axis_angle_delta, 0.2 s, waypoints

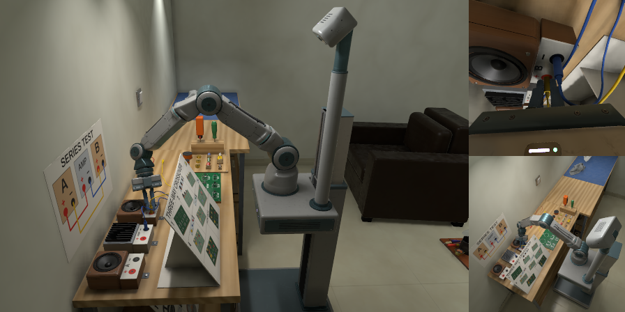R 598 135 69, -19 54 -82, -94 -35 -1, 11. Base. Camera 319 1203 779, -4 -91 -42, -100 4 1

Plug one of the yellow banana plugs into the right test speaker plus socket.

position: 0.0 0.0 -0.2; rotation: -0.07 0.99 0.08 0.4; gripper: 0.0
base: 0.0 0.0 0.0
